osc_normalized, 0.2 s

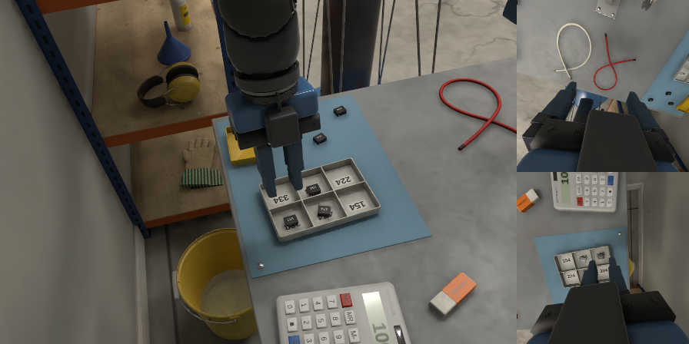R 619 -511 97, 24 -2 -97, -6 -100 1, 23. L 554 -98 197, 0 0 -100, 0 -100 0, 94. Camera 953 -629 528, -63 17 -76, 34 94 -8

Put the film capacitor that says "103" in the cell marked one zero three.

[-0.051, -0.067, 0.181, 0.004, 0.003, -0.001, -0.34, 0.000, 0.000, 0.000, 0.000, 0.000, 0.000, -1.00]
